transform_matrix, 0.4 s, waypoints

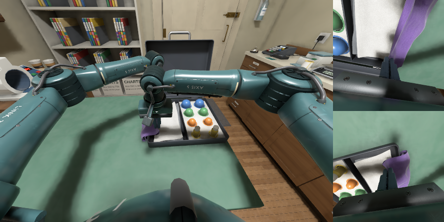R 422 77 77, 13 3 -99, -15 99 1, 2. L 597 105 75, 13 2 -99, -17 99 0, 2. Base. Head 6 40. Camera 114 8 416, 76 7 -65, 10 -100 0
right matrix: -0.980 -0.154 0.126 0.422 -0.152 0.988 0.027 0.077 -0.128 0.008 -0.992 0.077; gripper: 0.002
left matrix: -0.977 -0.167 0.132 0.597 -0.166 0.986 0.019 0.105 -0.133 -0.003 -0.991 0.075; gripper: 0.002
base: 0.000 0.000 0.000
head: 0.098 0.701

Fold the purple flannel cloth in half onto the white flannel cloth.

right matrix: -0.980 -0.154 0.125 0.426 -0.152 0.988 0.027 0.057 -0.127 0.007 -0.992 0.059; gripper: 0.003
left matrix: -0.977 -0.166 0.135 0.600 -0.165 0.986 0.018 0.086 -0.137 -0.005 -0.991 0.058; gripper: 0.001
